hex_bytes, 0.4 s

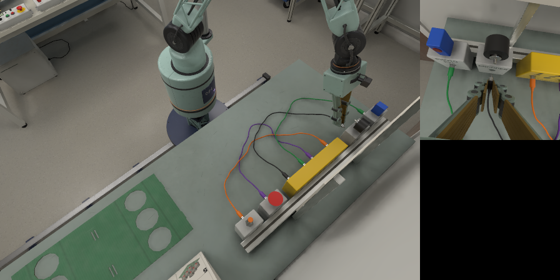R 449 878 540, 20 94 -27, -79 0 -62, 12. Base. Camera 953, -7 88 47, 100 8 0

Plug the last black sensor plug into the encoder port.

84F80281C800800800F6D800800800
